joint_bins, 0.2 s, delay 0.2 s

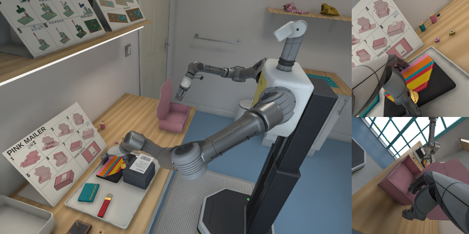R joints 19 60 -15 109 90 -69 -66, 582 -359 118, 31 1 -95, 2 100 1, 56, tips 13 15 134, 25 87 135, 6 87 135, -11 87 131. L joints 52 53 -78 84 35 -41 66, 744 312 19, 0 0 -100, -100 3 0, 104, tips 8 17 130, 25 -118 132, 6 -117 133, -11 -118 129. Torso joints 820. Base. Camera 294 1006 851, 19 -81 -55, -96 -27 7

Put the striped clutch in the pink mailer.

128 128 128 128 128 128 128 136 128 128 128 128 128 128 128 128 128 128 128 128 128 128 128 128 128 128 128 255 128 128 128 128 127 127 128 130 128 128 131 128 128 128 128 128
